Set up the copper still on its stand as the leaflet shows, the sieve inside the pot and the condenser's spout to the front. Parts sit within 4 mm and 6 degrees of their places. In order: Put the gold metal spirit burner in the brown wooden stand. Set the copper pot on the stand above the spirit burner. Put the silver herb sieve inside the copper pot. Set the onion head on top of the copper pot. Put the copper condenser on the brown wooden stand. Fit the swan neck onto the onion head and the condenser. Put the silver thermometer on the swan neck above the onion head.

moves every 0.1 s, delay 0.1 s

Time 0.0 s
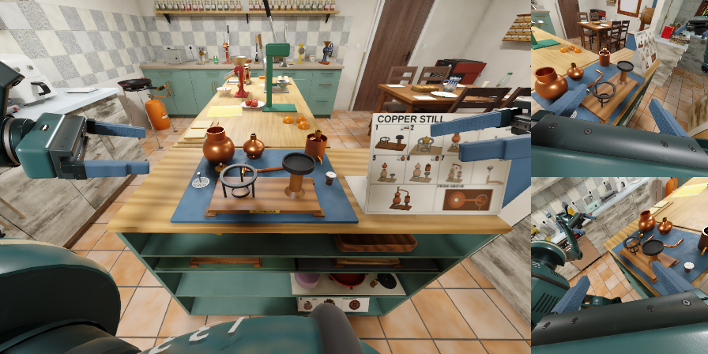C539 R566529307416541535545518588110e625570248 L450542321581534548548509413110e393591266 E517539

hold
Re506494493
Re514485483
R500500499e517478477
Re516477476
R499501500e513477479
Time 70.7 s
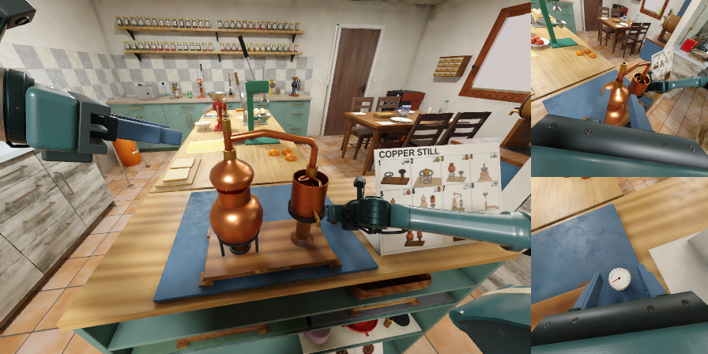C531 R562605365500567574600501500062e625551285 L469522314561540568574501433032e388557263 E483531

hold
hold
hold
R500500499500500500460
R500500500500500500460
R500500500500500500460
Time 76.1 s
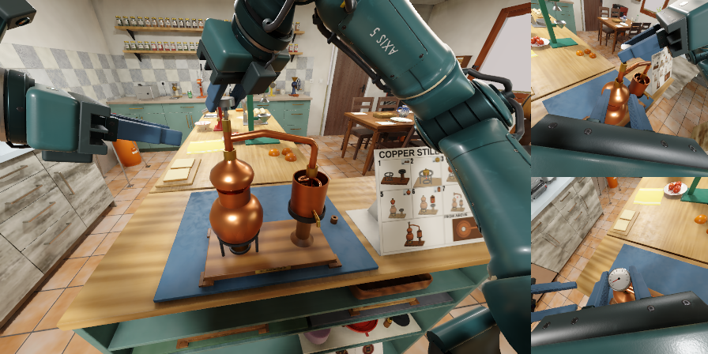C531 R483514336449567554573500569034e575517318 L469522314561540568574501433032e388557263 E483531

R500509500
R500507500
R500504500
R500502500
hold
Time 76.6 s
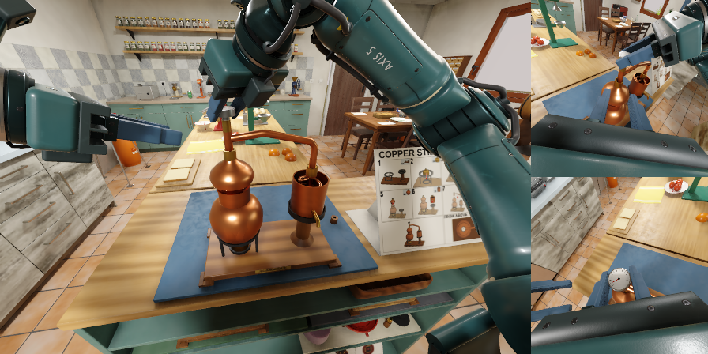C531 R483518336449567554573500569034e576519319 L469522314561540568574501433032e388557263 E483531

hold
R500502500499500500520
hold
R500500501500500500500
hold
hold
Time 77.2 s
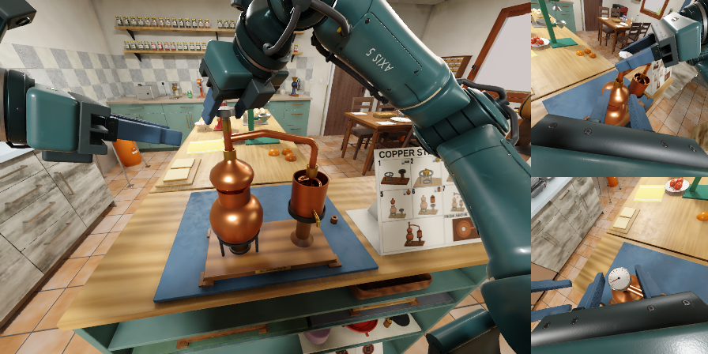C531 R483519336449567553573501569054e576519319 L469522314561540568574501433032e388557263 E483531

hold
R503494496e503494497 L496502496
R507488493 L491505490
R510482489 L484508482
R513481487501498500500 L480510479
R522488482503494502500 L483509482
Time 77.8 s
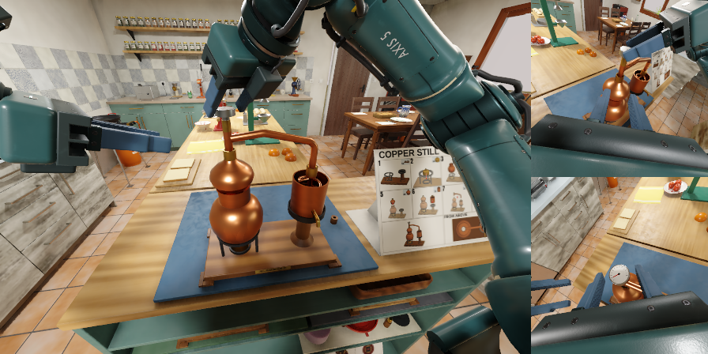C531 R486514333448567554573501569054e577516317 L465524310561540568574501433032e385559258 E483531

R532496478505490505500 L490506488
R539502476506488506500 L497503494500501501500
R539505476505489506500 L499502498
R528504481504492504500 L499501500500500500500
R517503488502495502500 L499500500
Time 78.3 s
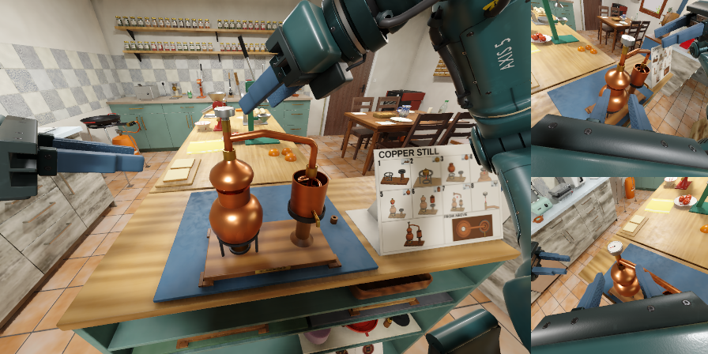C531 R503511322434557549560500580054e598524311 L460527304562540568574501432032e380563250 E483531

R508502494501497501500
R503501498
R501500499
hold
hold
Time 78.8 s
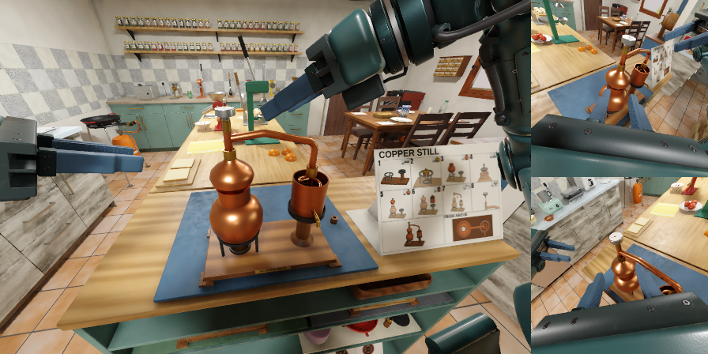C531 R508512318431554547556499583054e604528307 L460527304562540568574501432032e381563250 E483531

hold
hold
hold
hold
hold
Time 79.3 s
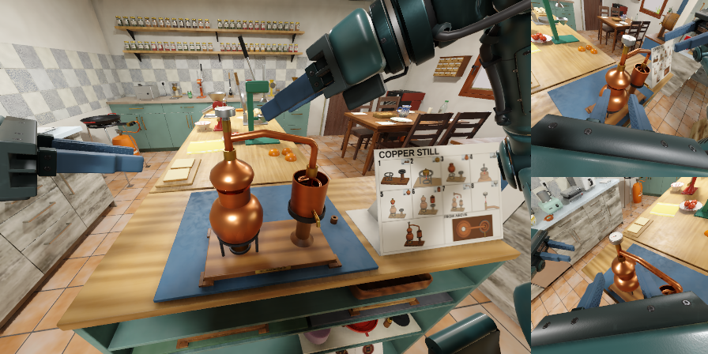C531 R508512318431554547556499583054e604528307 L460527304562540568574501433032e381563250 E483531

hold
hold
hold
hold
hold
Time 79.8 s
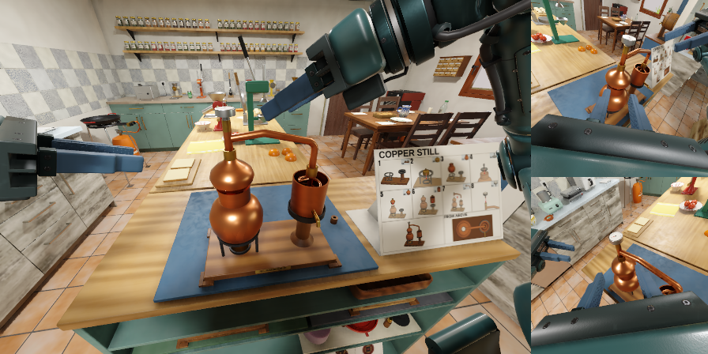C531 R508512318431554547556499583054e604528307 L460527304562540568574501433032e381563250 E483531

done
